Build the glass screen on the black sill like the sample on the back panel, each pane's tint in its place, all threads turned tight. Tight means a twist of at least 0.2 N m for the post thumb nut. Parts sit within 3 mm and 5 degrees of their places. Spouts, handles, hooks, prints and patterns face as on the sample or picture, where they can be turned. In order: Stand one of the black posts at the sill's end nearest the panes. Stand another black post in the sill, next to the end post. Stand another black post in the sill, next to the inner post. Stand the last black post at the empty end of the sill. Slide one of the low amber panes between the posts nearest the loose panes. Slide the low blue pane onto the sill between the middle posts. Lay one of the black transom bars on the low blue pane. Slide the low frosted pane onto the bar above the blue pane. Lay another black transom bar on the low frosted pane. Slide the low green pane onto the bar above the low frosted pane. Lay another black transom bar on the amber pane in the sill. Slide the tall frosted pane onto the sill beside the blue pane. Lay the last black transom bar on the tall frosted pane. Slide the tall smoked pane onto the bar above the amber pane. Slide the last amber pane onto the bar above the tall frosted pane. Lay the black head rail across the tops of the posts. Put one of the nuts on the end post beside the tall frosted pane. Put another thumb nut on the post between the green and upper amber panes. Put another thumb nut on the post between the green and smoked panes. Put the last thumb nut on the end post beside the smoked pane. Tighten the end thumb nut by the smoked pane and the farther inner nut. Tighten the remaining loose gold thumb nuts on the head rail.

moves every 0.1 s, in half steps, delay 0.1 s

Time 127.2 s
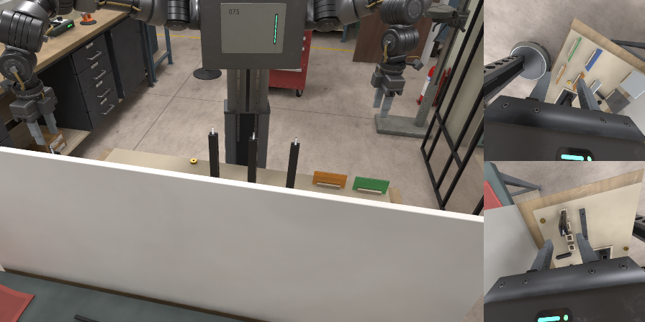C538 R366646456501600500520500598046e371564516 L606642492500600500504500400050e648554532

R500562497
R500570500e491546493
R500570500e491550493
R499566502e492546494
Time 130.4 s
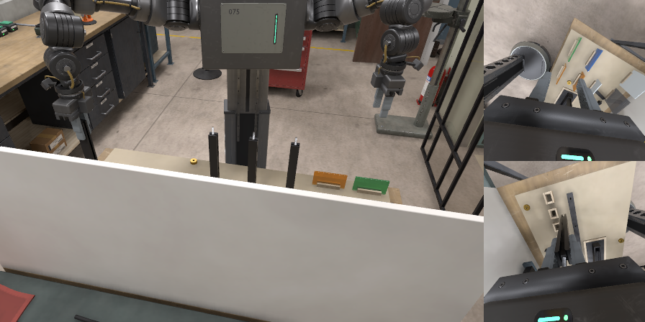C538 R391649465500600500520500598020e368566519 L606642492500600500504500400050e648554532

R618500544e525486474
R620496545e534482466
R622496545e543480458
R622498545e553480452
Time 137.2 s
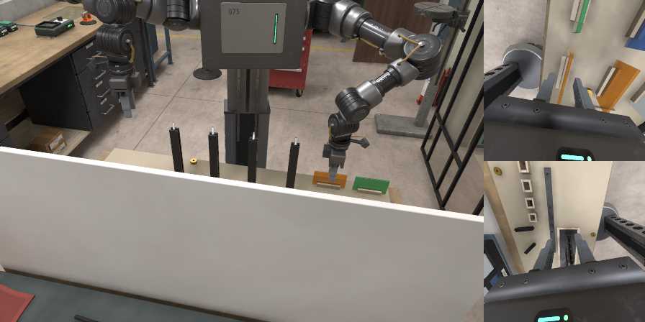C538 R416642485500600500497500600040e370558521 L579706489500600500480500402036e628601499

L500500500500500500500
hold
hold
hold
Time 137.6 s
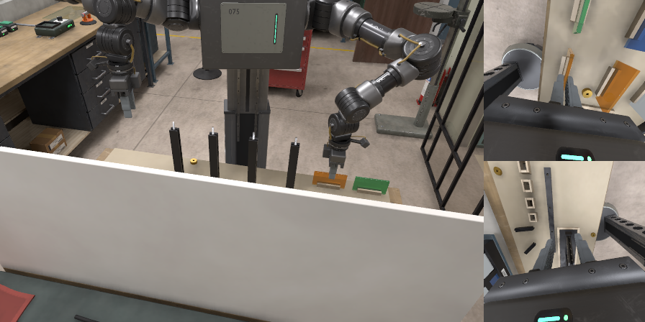C538 R416642485500600500497500600040e370558521 L579706489500600500480500402005e628601499

L500496500
L500490500
L500480500
L499470502
L500458500e504468501
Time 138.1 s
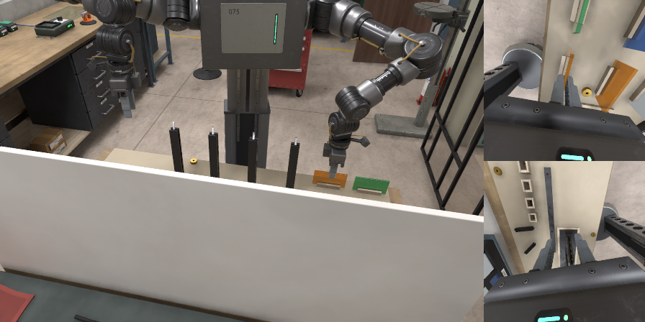C538 R416642485500600500497500600040e370558521 L579704489500600500480500402005e628600499

L500446500e503454500
L492430497
L476408492
L458396485
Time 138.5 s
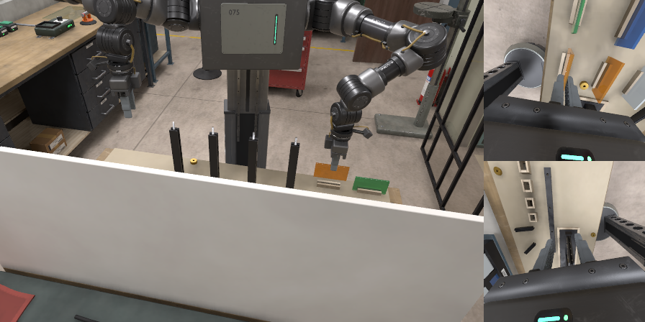C538 R416642485500600500497500600040e370558522 L579695489500600500480500402005e629592500

L442392480
L431394474
L427398473e439422478
L425398472e434420481
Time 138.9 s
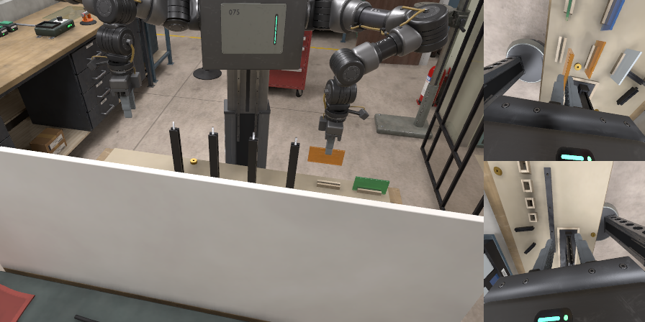C538 R416642485500600500497500600040e370558522 L569675485500600500480500402005e622579496

L427400473e434422487
L425400472e435426492
L425400472e430418501
L423402473e423412508
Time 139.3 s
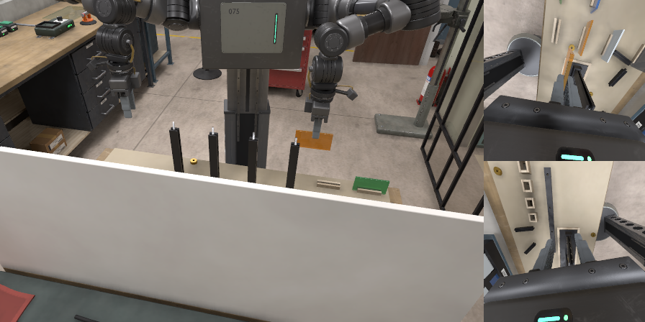C538 R416642485500600500497500600040e370558521 L555656480500600500480500402005e610564494

L419404470e421418510
L415420469e416442503
L407442466
L413466468
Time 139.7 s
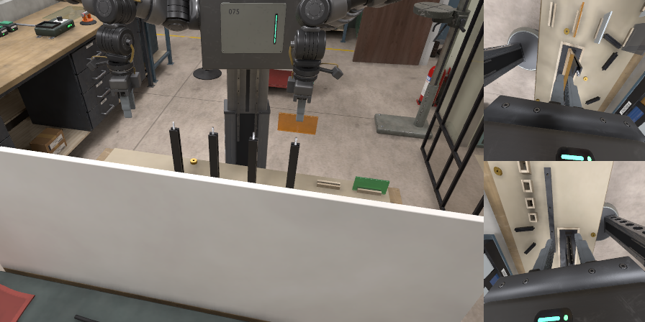C538 R416642485500600500497500600040e370558521 L540638475500600500480500402005e595549495

L431484471
L458494482
L482500494
L497500500
